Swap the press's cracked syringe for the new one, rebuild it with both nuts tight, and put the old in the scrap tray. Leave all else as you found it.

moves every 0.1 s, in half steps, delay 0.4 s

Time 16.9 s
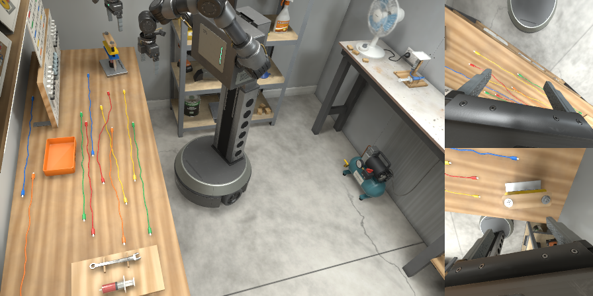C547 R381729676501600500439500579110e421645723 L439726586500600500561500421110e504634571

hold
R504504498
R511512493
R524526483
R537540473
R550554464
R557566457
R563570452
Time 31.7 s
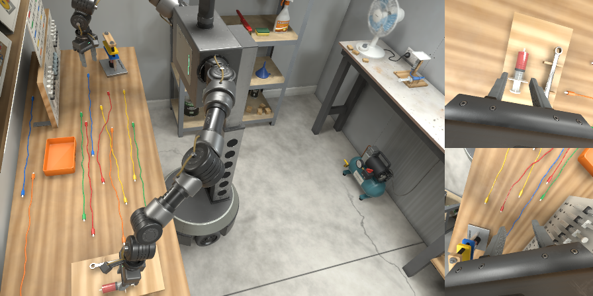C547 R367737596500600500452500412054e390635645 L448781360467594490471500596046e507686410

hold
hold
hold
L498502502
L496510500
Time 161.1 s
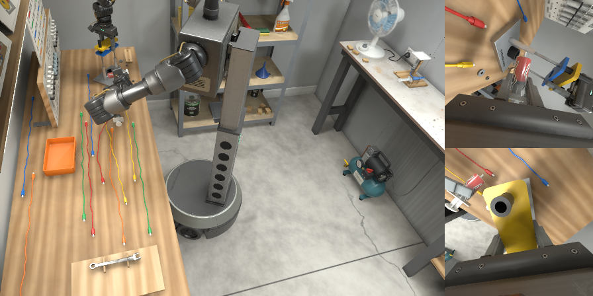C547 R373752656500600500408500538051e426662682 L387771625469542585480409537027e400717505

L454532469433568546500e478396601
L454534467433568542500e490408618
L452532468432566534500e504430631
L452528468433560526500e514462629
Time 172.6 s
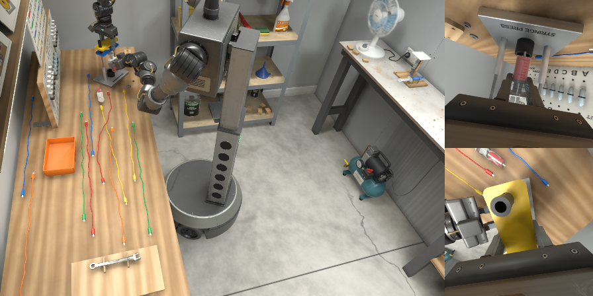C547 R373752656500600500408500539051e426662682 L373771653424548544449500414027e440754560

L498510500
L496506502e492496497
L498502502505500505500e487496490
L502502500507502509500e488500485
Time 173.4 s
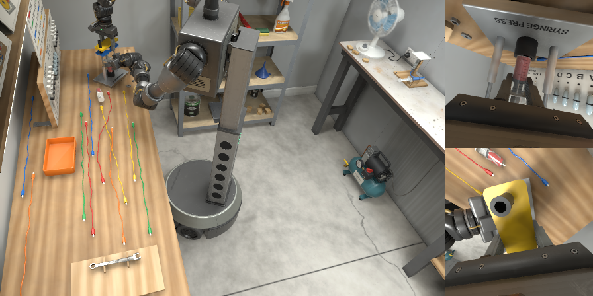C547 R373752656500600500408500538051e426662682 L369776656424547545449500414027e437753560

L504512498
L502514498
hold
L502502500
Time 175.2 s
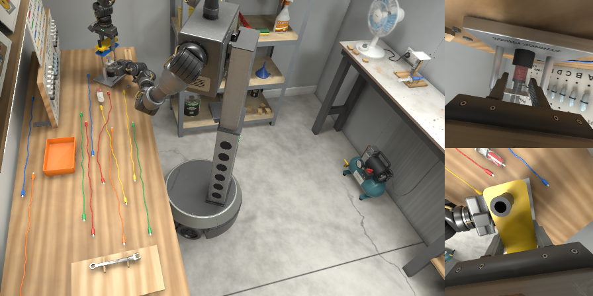C547 R373752656500600500408500538051e426662682 L375779652420535548449500414043e442758554

R500554498 L513474458472540534500
R500558500 L491468459459556547500
R500548500 L477466456452564554500e384430371
R500536498 L472468455446568557500
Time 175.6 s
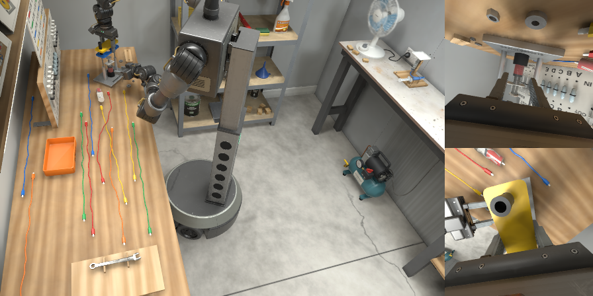C547 R373757656500600500408500538051e425666681 L388777644421534550445496416043e442762543

R500524500 L472472453442566557500
R500518500 L474480449440564558500
R502512500 L473488445438562558500e415374428
L471494441436560556500e423368445
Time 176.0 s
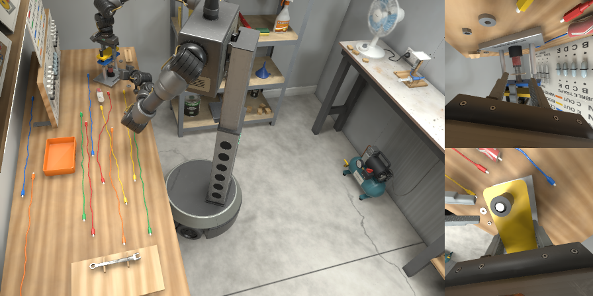C547 R373768656501600500408501538051e424673680 L387771635434528570427454449043e422750519

L467498440434558554500
L466502438432556553500
L464504432428556553500
L461506428426554551500e459376513
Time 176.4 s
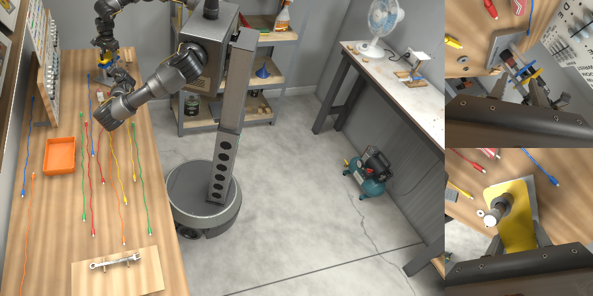C547 R373772656500600500408500538051e423676680 L381767624454539580444417508043e405726503

L459506426423550548500
L457506425419548544500
L457506425418544540500
L457502427421540534500
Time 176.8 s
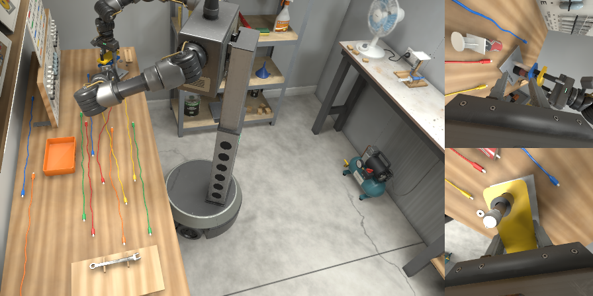C547 R373772656500600500408500538051e424675680 L375768611466561571490422562043e396703501

L464500438435530526500
R500498500 L472498455452520518500e493450561
L485500474473510509500
L493498489488504503500
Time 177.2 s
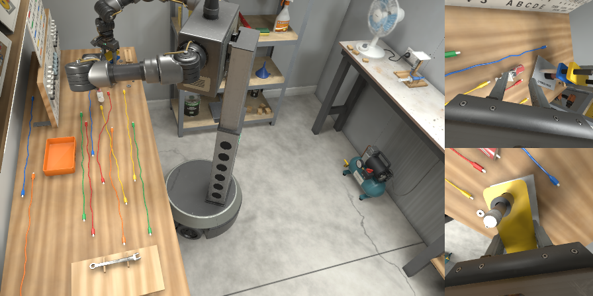C547 R373772656500600500408500538051e423675680 L367770596463583542533469589043e391683511

L498498496
hold
hold
hold
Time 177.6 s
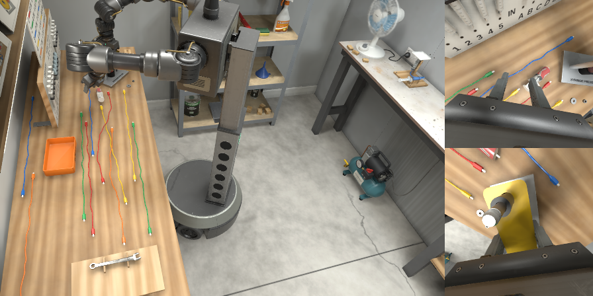C547 R373772656500600500408500538051e423676680 L363770588459588523546499589043e390677519

R500500500500500500515
hold
hold
hold
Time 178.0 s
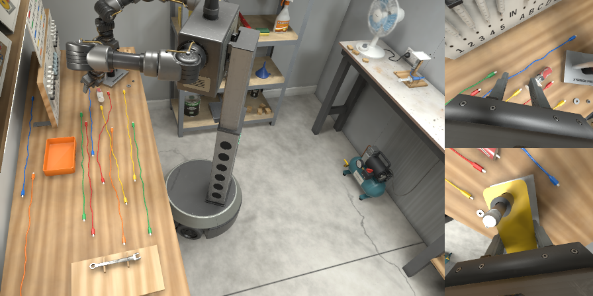C547 R373772656500600500408500538051e423676680 L362770588459588522546500589043e390677519

R502492500
R502480502
R500456502
R500428500e506444503
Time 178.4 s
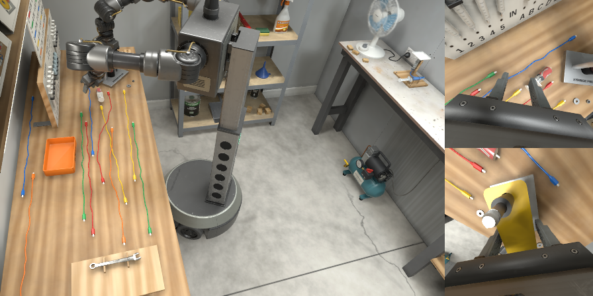C547 R373772656500600500408500538066e423676680 L362770588459588522546500589043e390676519

R500408498
R502400500
R505414509500498500488
R508436529500492500500
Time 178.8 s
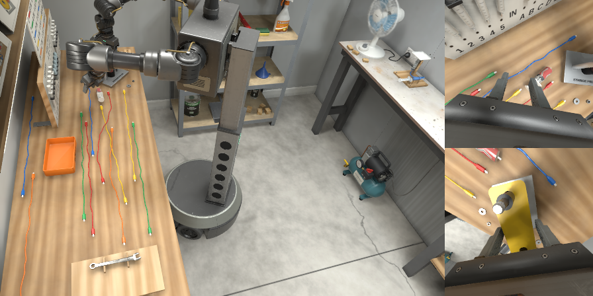C547 R373766656500600500408500538066e424673681 L362770588459588522546500589043e390676519

R513460559500486500500
R519478588500478500500
R523496606500472500500
R525516610500470498500
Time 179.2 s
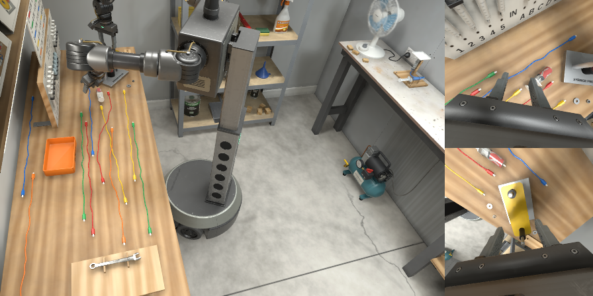C547 R374746658500600500407500536054e427657684 L362770588459588522546500589043e390676519

R524542602502470498500e529514553
R521566590502470500500e522538550
R517582576500470500500e515554542
R517594571500470500500e513570539
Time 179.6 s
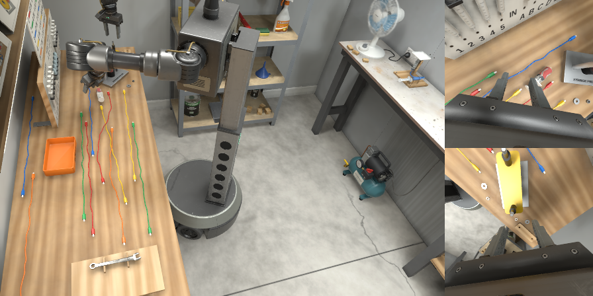C547 R377744675499600500402500522054e432655693 L362770588459588522546500589043e390676519

R514598565500472500500e510574531
R516600563500472500500e509580525
R513596557500472502500e508572517
R512592551502472502500e505568509
